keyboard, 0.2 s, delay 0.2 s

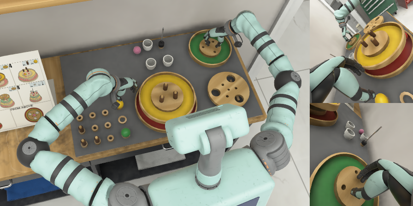R 310 1172 876, 2 100 -1, -94 2 33, 24, tips 12 21 105, 17 57 105, 3 58 105. L -50 1108 589, 0 100 -1, -74 0 -67, 48, tips 13 -9 105, 20 -69 105, 5 -70 106. Base. Camera 1226, 4 89 45, 100 -5 0

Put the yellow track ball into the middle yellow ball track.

L> a7 f14 q2
